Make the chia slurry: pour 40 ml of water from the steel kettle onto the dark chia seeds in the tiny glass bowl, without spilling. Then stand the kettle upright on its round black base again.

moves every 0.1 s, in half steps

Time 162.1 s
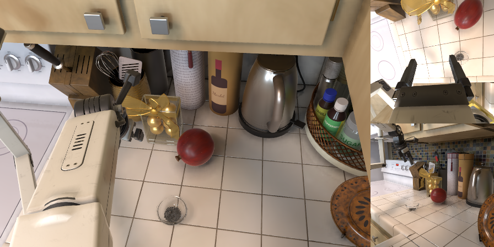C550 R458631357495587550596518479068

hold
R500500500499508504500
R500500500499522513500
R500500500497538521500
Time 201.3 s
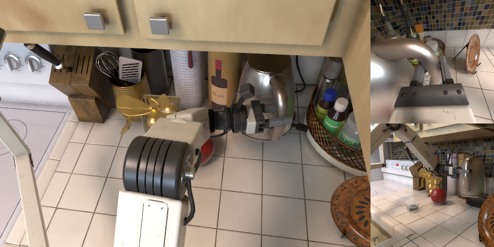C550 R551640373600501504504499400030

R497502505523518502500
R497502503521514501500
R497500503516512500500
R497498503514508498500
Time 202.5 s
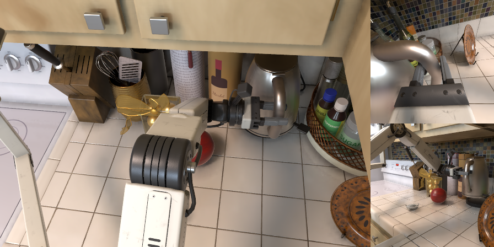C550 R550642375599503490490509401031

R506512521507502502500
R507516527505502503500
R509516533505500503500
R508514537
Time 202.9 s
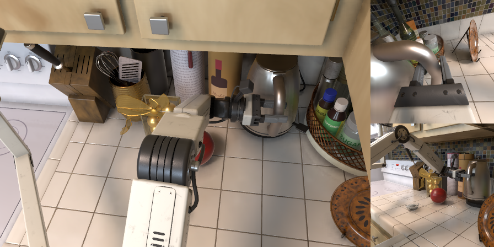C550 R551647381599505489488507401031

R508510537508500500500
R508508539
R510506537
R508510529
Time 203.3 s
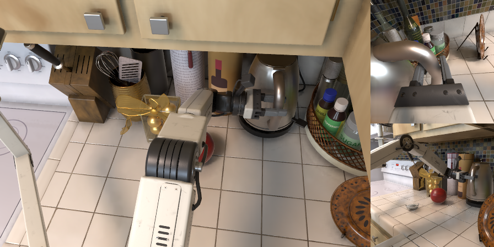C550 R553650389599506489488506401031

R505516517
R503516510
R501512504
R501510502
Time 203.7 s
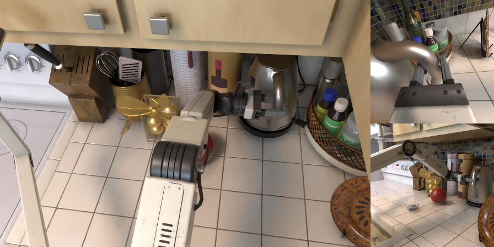C550 R554654391599506489488506401031

R500510500
R500508500
R500506500
hold
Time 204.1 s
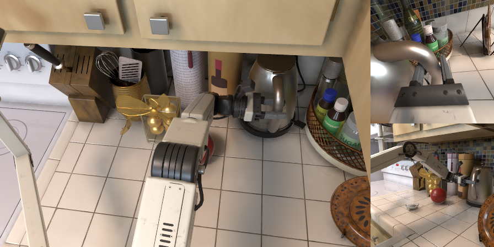C550 R554657391599506489488508401031

hold
R500496500508500500500
hold
hold
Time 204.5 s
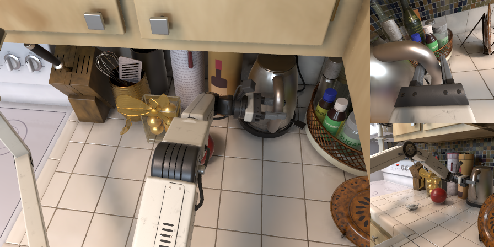C550 R554657391599506489488508401031

hold
R500496500
hold
hold
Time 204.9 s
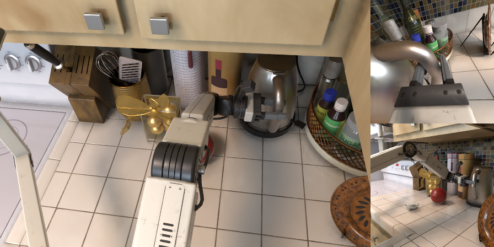C550 R554657391599506489488508401031

hold
R500496500508500500525
R500500500500500500500
hold
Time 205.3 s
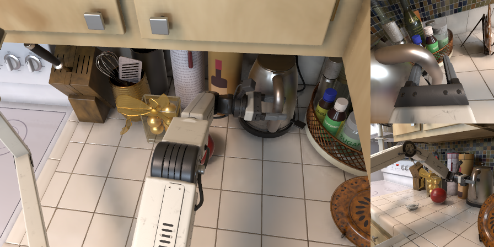C550 R554656392599506489489508401054

hold
hold
R496506499
R488506501497498503500
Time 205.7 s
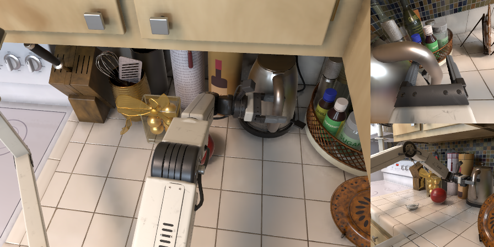C550 R554657391599506489488508401056

R478504502497494505500
R468500502498490509500
R461496500499484513500
R458492499500480515500
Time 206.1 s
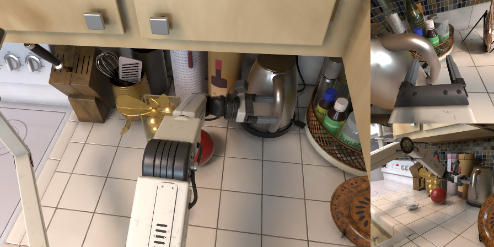C550 R548657392599512496496506400056

R466494497499480519500
R478500495496480524500
R486500493494478524500
R487496491492476525500
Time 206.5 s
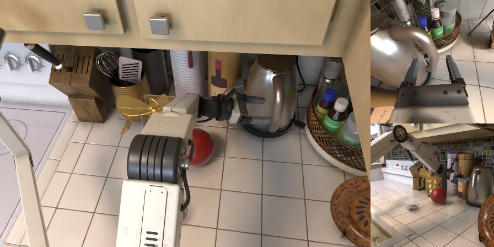C550 R542656391596527511511504401056

R486480485493478520500
R485458481495478514500
R491450467494482510500
R502452452494486510500
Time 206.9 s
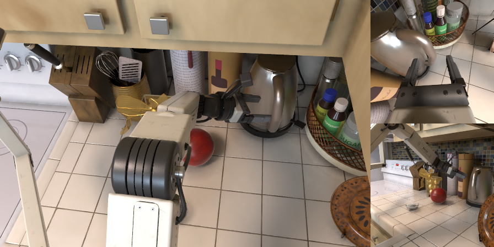C550 R539649386589539525526501403056

R502458446494488510500
R498464445494490510500
R492470453496492507500
R488474464497494505500
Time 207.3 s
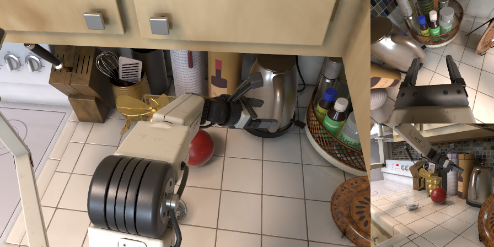C550 R539641375584546530534500406056

R489480476
R494486485498498501500
R496492493
hold
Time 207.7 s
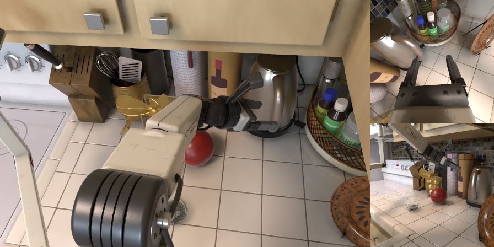C550 R537637371583547531536499407056

hold
hold
hold
hold
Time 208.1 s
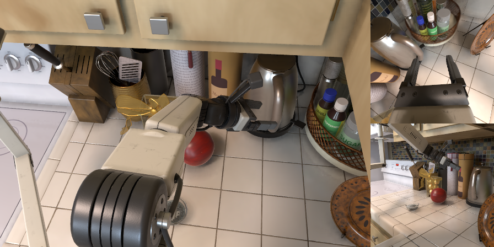C550 R537637371583547531536499407056

R500502500
hold
hold
hold
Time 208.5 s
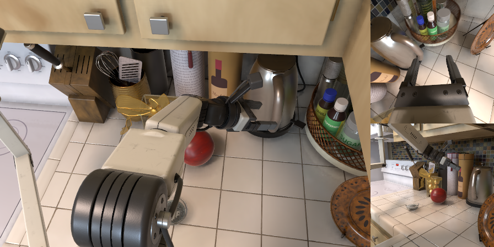C550 R537638371583547531536499407056

hold
hold
hold
hold
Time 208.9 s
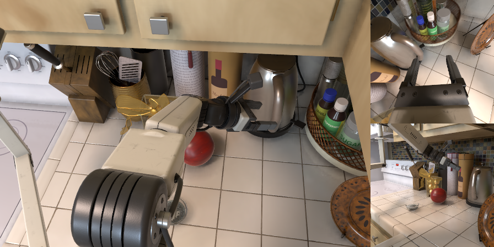C550 R537638371583547531536499407056

hold
hold
hold
hold
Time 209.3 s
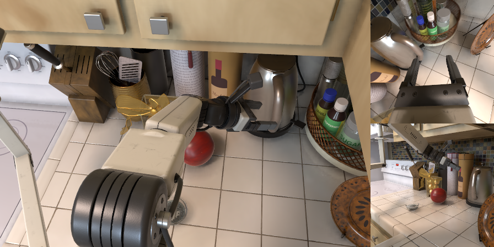C550 R537638371583547531536499407056

hold
hold
hold
hold
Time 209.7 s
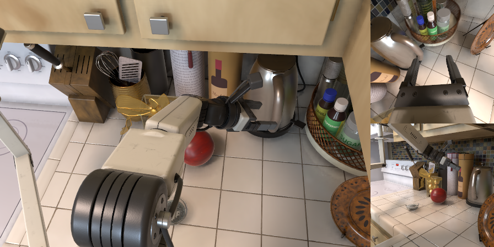C550 R537638371583547531536499407056

done
